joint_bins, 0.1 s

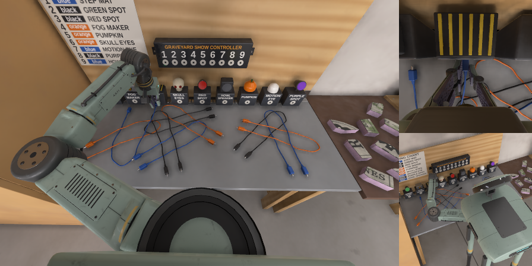R joints -71 88 82 94 -82 -84 -24, 785 224 41, 27 1 -96, 1 -100 0, 13. Torso joints 621. Base. Head 1 53. Camera 231 2 542, 60 1 -80, 2 -100 0

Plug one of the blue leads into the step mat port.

128 128 128 128 128 128 128 0 128 128 128 128 128 128
